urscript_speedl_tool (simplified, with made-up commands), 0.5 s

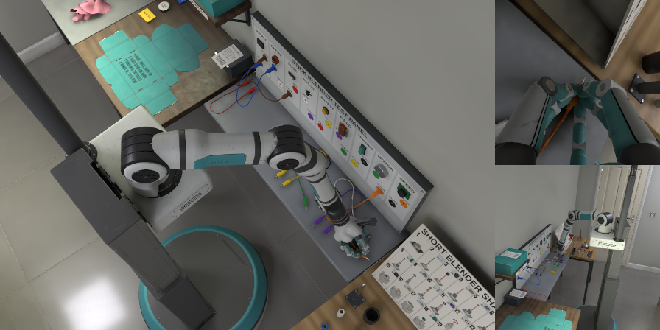R 275 1668 500, 47 73 -50, -85 21 -49, 11, tips 0 -12 144, 10 -4 143, 7 9 143, -6 15 145, -14 -8 145. Base. Camera 1692, -6 89 45, 100 7 0

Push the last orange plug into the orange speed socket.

speedl(in_tool([0.000, 0.000, 0.000, 0.00, 0.00, 0.00]), a=5)
rq_move(255)
set_thumb([0.000, -0.001, 0.001])
set_index([0.000, 0.000, 0.000])
set_middle([0.000, 0.000, 0.000])
set_ring([0.000, 0.000, 0.000])
set_little([0.001, 0.001, 0.000])
set_base([0.000, 0.000, 0.000])
